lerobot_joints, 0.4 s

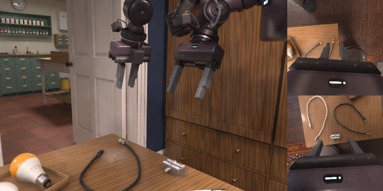R joints 69 16 -82 122 -85 -39 -40, 363 72 194, 32 34 -89, 73 -68 0, 76. L joints 73 16 -73 88 -83 -23 -75, 529 -41 193, 20 -23 -95, -76 -65 0, 30. Torso joints 778. Base. Camera 402 631 294, 11 -97 -20, -99 -11 1
{"right_j1.pos": 69.4, "right_j2.pos": 16.3, "right_j3.pos": -82.2, "right_j4.pos": 122.3, "right_j5.pos": -84.8, "right_j6.pos": -39.5, "right_j7.pos": -39.5, "right_grip.pos": 69, "left_j1.pos": 73.0, "left_j2.pos": 16.4, "left_j3.pos": -73.2, "left_j4.pos": 87.9, "left_j5.pos": -82.5, "left_j6.pos": -23.4, "left_j7.pos": -75.1, "left_grip.pos": 27, "t1.pos": 778.2, "forward.pos": 0.0, "left.pos": 0.0, "turn_left.pos": 0.0}

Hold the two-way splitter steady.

{"right_j1.pos": 69.7, "right_j2.pos": 16.2, "right_j3.pos": -81.7, "right_j4.pos": 122.4, "right_j5.pos": -85.4, "right_j6.pos": -38.9, "right_j7.pos": -39.1, "right_grip.pos": 69, "left_j1.pos": 73.3, "left_j2.pos": 16.4, "left_j3.pos": -72.9, "left_j4.pos": 88.0, "left_j5.pos": -83.0, "left_j6.pos": -23.1, "left_j7.pos": -74.8, "left_grip.pos": 27, "t1.pos": 736.4, "forward.pos": -0.1, "left.pos": 0.1, "turn_left.pos": 0.0}
